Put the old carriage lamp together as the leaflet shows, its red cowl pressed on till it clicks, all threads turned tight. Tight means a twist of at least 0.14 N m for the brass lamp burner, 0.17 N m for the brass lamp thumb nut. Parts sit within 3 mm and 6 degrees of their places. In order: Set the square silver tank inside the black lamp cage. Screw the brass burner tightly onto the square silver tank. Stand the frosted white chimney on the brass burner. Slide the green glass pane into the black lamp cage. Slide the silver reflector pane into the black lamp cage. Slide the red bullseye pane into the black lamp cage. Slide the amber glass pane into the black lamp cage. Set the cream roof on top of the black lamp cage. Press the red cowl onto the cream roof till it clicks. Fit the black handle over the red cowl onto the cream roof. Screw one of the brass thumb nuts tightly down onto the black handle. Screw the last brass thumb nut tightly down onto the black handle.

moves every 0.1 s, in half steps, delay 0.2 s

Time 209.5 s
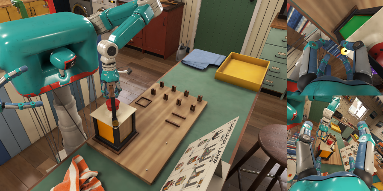C537 R411588377571507570566525430126t500427623i572500623m500572623r428500623e328634369 L462644442503599488583490444044t500529624i528500623m500472623r473500623e504558495

L528498485e510504515
L554500509r499500500e522506537
L554504522e523504545
L509504529e510496527
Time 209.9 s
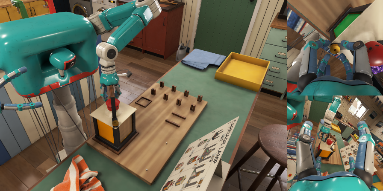C537 R411588376571507570566525430126t500427623i572500623m500572623r428500623e328634369 L466644438503599487582491444042t500528623i528500623m500472623r473500623e505559496

L467502532e496490503
L462502504r505500499
L481500473r510500498
L497500470
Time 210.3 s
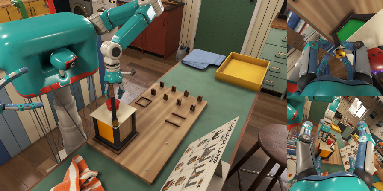C537 R411589376571507570566526430126t500427623i572500623m500572623r428500623e328634369 L465644441503599487582491444042t500527623i528500623m500472623r468500624e505558497

L500502486r502500499
hold
Lr499500500
hold
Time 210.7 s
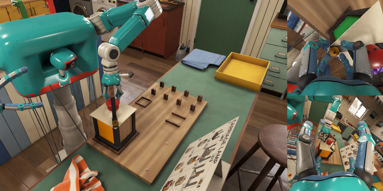C537 R412589376571507570566526430126t500427623i572500623m500572623r428500623e328634369 L465644437503599488582491444042t500527623i528500623m500472623r474500623e504559494

hold
hold
hold
hold
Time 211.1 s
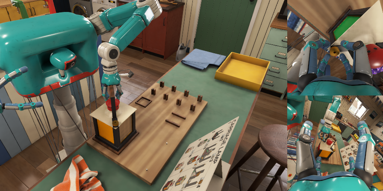C537 R411589376571507570566526430126t500427623i572500623m500572623r428500623e328634369 L465644437503599487582491444042t500527623i528500623m500472623r473500623e504559494

L522504511
L538504522
L508504535
L466502538
L452504530r507500499
